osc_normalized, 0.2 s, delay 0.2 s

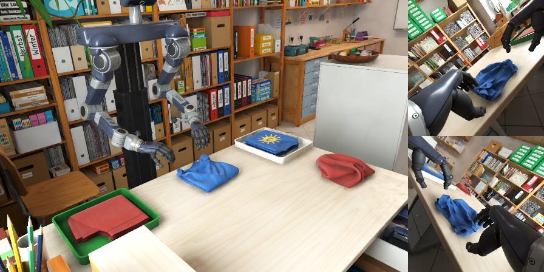R 412 -150 73, 42 30 -85, 70 50 52, 53, tips 15 13 125, 21 81 126, 4 81 126, -13 81 122, -28 84 110. L 399 63 72, 47 -23 -85, -77 37 -52, 53, tips 15 -13 124, 21 -81 126, 4 -81 126, -12 -82 122, -27 -84 110. Base. Camera 1479 -865 717, -69 61 -38, 68 73 -5

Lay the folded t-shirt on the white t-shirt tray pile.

[0.071, 0.036, -0.003, -0.064, 0.091, -0.022, -0.45, 0.000, 0.000, 0.000, 0.000, 0.000, 0.000, 0.000, 0.000, 0.000, 0.000, 0.000, 0.000, -0.002, 0.012, -0.007, 0.066, -0.033, -0.007, 0.054, 0.104, 0.026, -0.47, 0.000, 0.000, 0.000, 0.000, 0.000, 0.000, 0.000, 0.000, 0.000, 0.000, 0.000, 0.000, -0.002, -0.012, -0.007, 0.000, 0.000, 0.000]
